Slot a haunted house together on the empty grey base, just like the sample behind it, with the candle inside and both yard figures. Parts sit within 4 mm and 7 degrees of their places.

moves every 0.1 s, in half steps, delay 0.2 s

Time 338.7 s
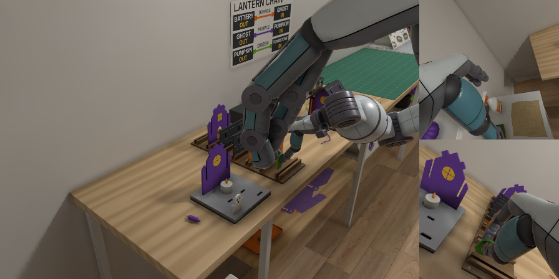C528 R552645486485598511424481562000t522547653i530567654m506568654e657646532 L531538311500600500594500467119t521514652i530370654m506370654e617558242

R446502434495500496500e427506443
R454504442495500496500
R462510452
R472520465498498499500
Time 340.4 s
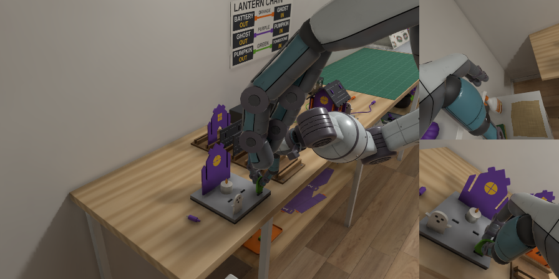C528 R536652466490599507425488565000t522547653i530567654m506568654e639651514 L530539311500600500594500467119t521514652i530370654m506370654e617558242

R500506500
hold
R500504500
Re498496504
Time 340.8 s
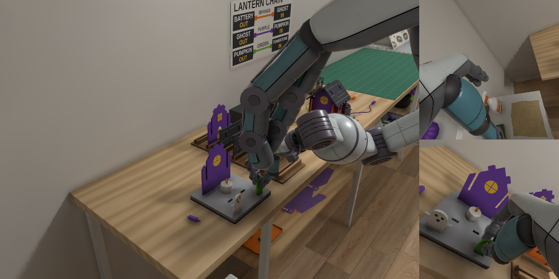C528 R536654466491599508426488566000t522547653i530567654m506568654e639652514 L530539311500600500594500467119t521514652i530370654m506370654e617558242

R500500500
hold
hold
hold
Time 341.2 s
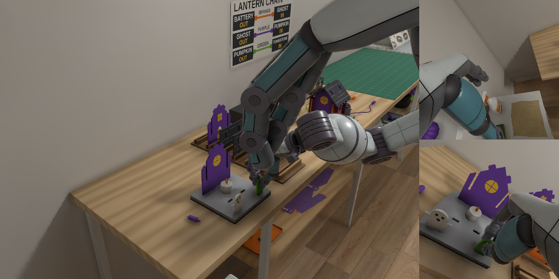C528 R536654466490599508426488566000t522547653i530567654m506568654e639651514 L530539311500600500594500467119t521514652i530370654m506370654e617558242

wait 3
R503500499
R504500500
R503500499500502500500
R502500496
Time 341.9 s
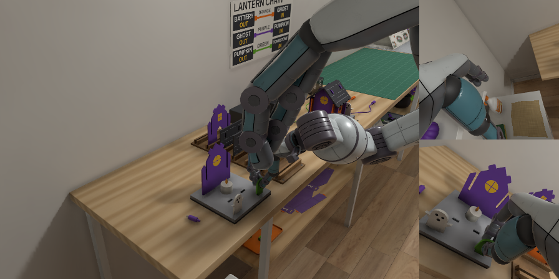C528 R536654466491599508426488566000t522547653i530567654m506568654e639651514 L530539311500600500594500467119t521514652i530370654m506370654e617558242

R500500496
R496500498
R494500499
R495500502
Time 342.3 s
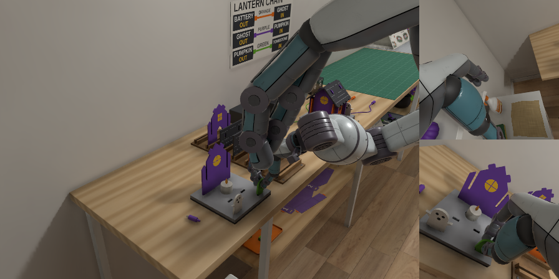C528 R537654465491599508426488566000t522547653i530567654m506568654e639651514 L530539311500600500594500467119t521514652i530370654m506370654e617558242

R498500505
hold
R501502503
R504502502
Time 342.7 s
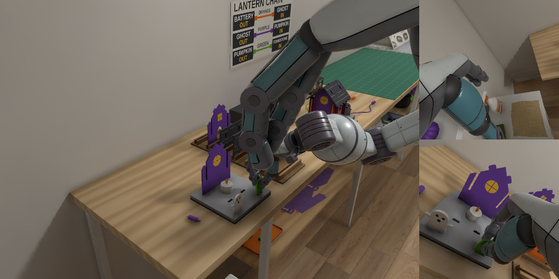C528 R536654466491599508426488566000t522547653i530567654m506568654e638651513 L530539311500600500594500467119t521514652i530370654m506370654e617558242

hold
R501500498
R499502497
R499506497
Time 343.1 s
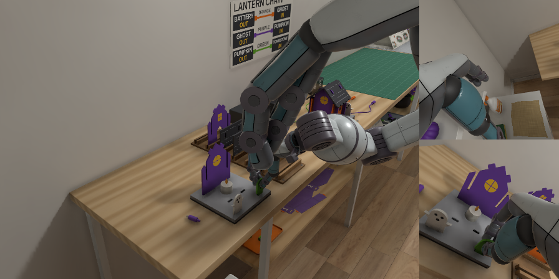C528 R536654466491599508426488566000t522547653i530567654m506568654e639651514 L530539311500600500594500467119t521514652i530370654m506370654e617558242

R500508500
R500508500
R500508500
R500508500
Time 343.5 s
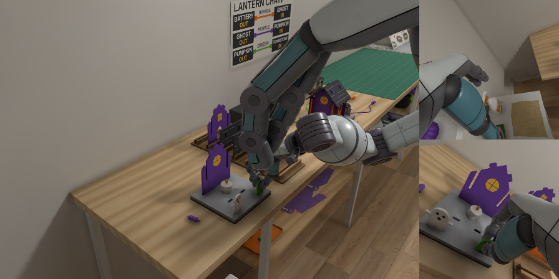C528 R536655466491599508426488566000t522547653i530567654m506568654e639652513 L530539311500600500594500467119t521514652i530370654m506370654e617558242

R500500500
hold
hold
hold
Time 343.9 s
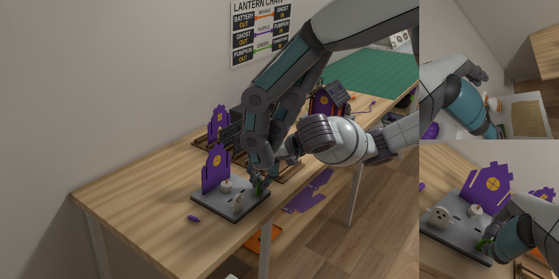C528 R536656466491599508426488566000t522547653i530567654m506568654e640652513 L530539311500600500594500467119t521514652i530370654m506370654e617558242

hold
Rt503516495
Rt501508498i499495498m500497499
Rt499500500i500501500m500501500
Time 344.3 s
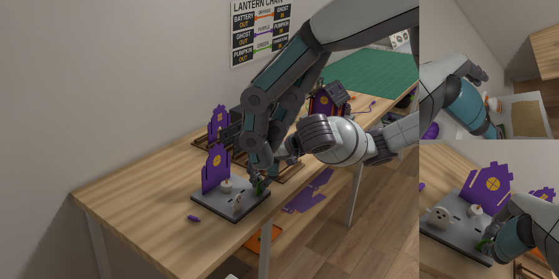C528 R536656466491599508426488566000t522547653i530567654m506568654e640652513 L530539311500600500594500467119t521514652i530370654m506370654e617558242

Rt500499500
Rm500501500
Rt500499500i500501500m500501500
Rm500502500
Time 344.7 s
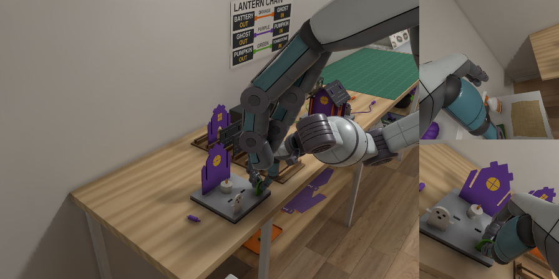C528 R536656466491599508426488566004t521545653i530569655m506569654e640652513 L530539311500600500594500467119t521514652i530370654m506370654e617558242

Rt500495500i500506500m500505500
Rt500493500i500508500m500506500
Rt500495500i500506500m500505500
hold
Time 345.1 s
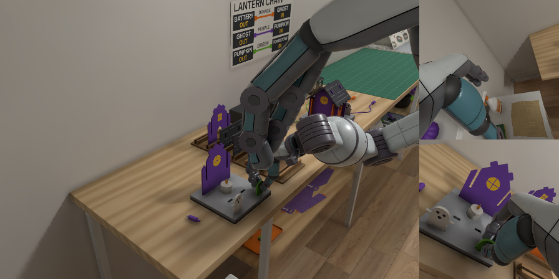C528 R536656466491599508426488566013t521541653i530574655m506574654e640652513 L530539311500600500594500467119t521514652i530370654m506370654e617558242

hold
Rm500501500
R500486500
R500466500
R500444509
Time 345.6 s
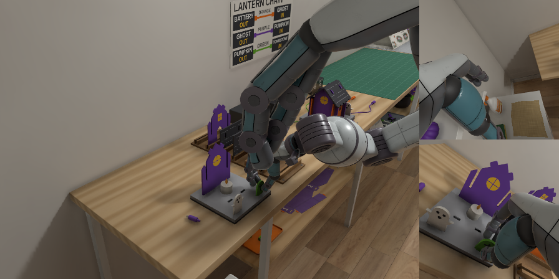C528 R536656466491599508426488566018t521539653i530577655m506577654e640652513 L530539311500600500594500467119t521514652i530370654m506370654e617558242

R500426524498498499500e475468517
R500418544497496497500e480460530
R499416561497496497500e486458537
R494424572497496497500
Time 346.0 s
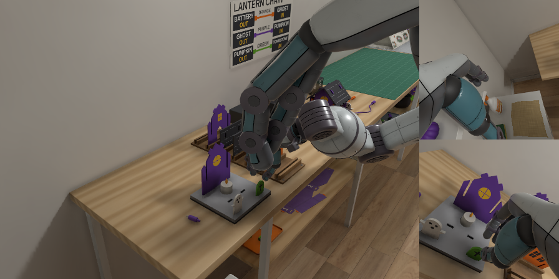C528 R536642469491599507425488565018t521539653i530577655m506577654e635646517 L530539310500600500594500467119t521514652i530370654m506370654e617558242

R485430579497496497500
R471442584
R457458586498498499500
R449472589
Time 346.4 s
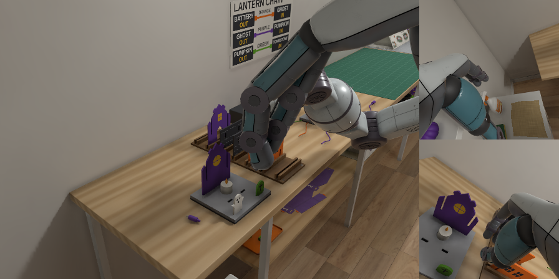C528 R534626485493600505423492563018t521539653i530577655m506577654e633637525 L530539311500600500594500467119t521514652i530370654m506370654e617558242

R445476589e496462529
R445478589
R447480590
R451486594
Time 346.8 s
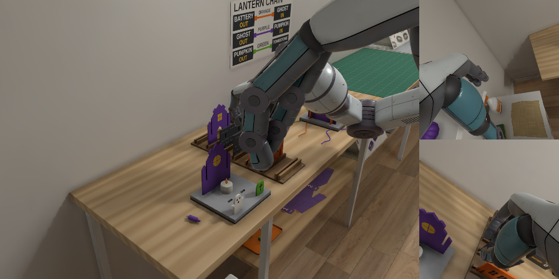C528 R522620504494600504423493563018t521539653i530577655m506577654e631629530 L530539311500600500594500467119t521514652i530370654m506370654e617558242

R457490597
R462498599
R463500602
R466508601e505476522
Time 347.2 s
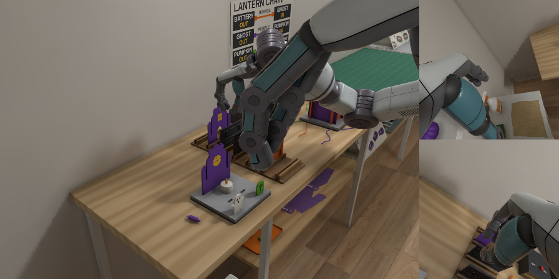C528 R512617525494600504422493563018t521539653i530577655m506577654e630623534 L530539311500600500594500467119t521514652i530370654m506370654e617558242

R470518596
R481536577
R491560549
R499570526
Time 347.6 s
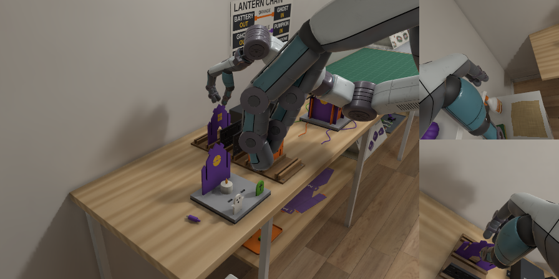C528 R505619546494600504423493563018t521539653i530577655m506577654e631619538 L530539311500600500594500467119t521514652i530370654m506370654e617558242

R503564512
R504550506
R504538502
R502522501
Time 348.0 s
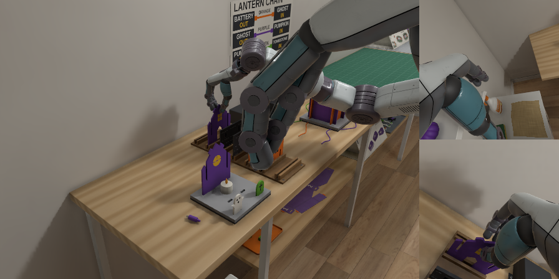C528 R505631551493600504423492563018t521539653i530577655m506577654e635624538 L530539311500600500594500467119t521514652i530370654m506370654e617558242

R502510501
hold
hold
hold
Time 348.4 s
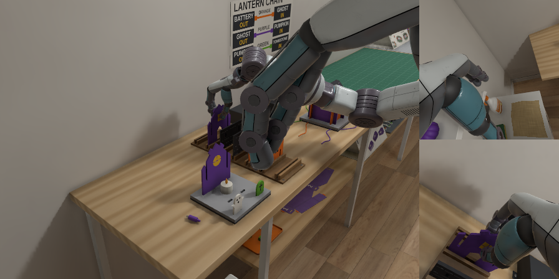C528 R506637552493600504423492563018t521539653i530577655m506577654e637626537 L530539311500600500594500467119t521514652i530370654m506370654e617558242

Rt500504500i500496500m500497500
Rt500505500i500495500m500496500
Ri500495500m500496500
Rt500504500i500495500m500496500
Rt500504500i500495500m500496500
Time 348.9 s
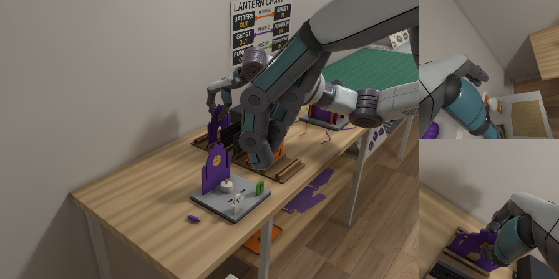C528 R506637552493600504423492563011t521542653i530573655m506574654e637626537 L530539311500600500594500467119t521514652i530370654m506370654e617558242

Rt500504500i500494500m500496500
Rt500499500i500498500m500496500
Rt500499500i500500499m500496500
Rm500496500
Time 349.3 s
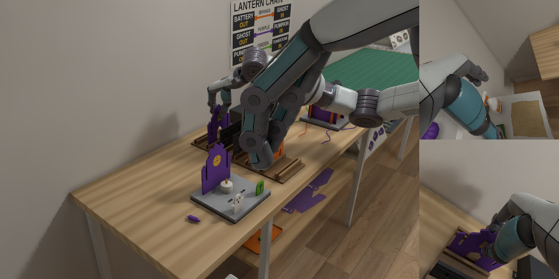C528 R506637552493600504423492563003t521545654i530568655m506569654e637626537 L530539311500600500594500467119t521514652i530370654m506370654e617558242

Rt501509497i499493498m500500499
Rt501516495i499488497m500498498
Rt502521493i499486495m500496497
R499486497t502519494
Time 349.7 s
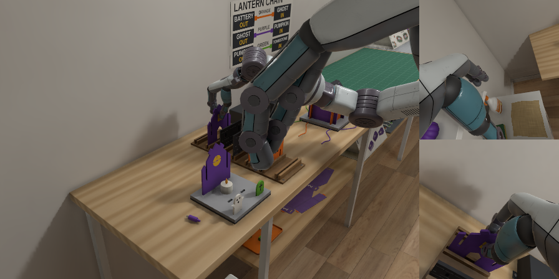C528 R506637552493600504423492563001t522546653i530567655m506567654e637626537 L530539311500600500594500467119t521514652i530370654m506370654e617558242

R495464496
R491438491e478468505
R490418489
R490404483
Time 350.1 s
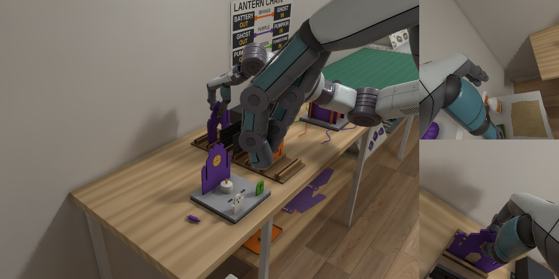C528 R505632551493600504423492563000t521547653i529566655m506567654e636625537 L530539311500600500594500467119t521514652i530370654m506370654e617558242

R491400476
R506416457
R527446431
R544476412
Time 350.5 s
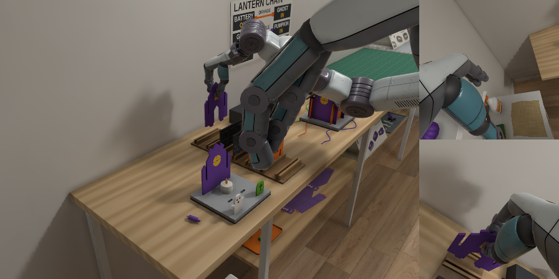C528 R503611547493600504423492563000t521547653i529566655m506567654e628616537 L530539311500600500594500467119t521514652i530370654m506370654e617558242

R551494406501502498500e509520495
R553500405
R554504404
R556506404
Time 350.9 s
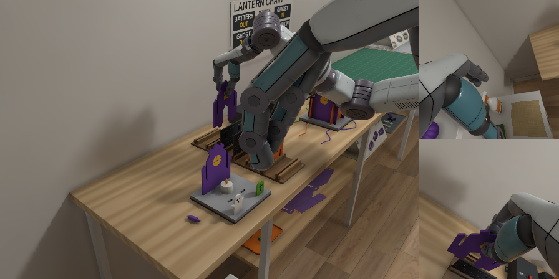C528 R514606526492600505423491564000t521547653i529566655m506567654e629619536 L530539311500600500594500467119t521514652i530370654m506370654e617558242

R561506409
R564508410
R568508412e506512496
R560510411e510466531
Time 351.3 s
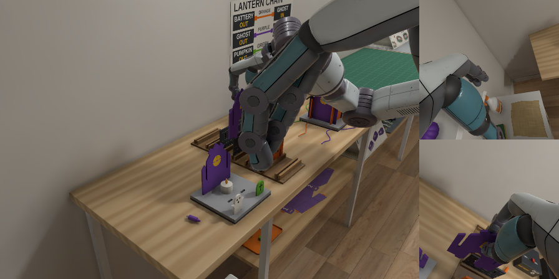C528 R525607508492600505423490563000t521547653i529566655m506567654e629624533 L530539311500600500594500467119t521514652i530370654m506370654e617558242

R550512408e505424553
R520526410499500497500e488418541
R478540416e466432511
R447548424e451460482
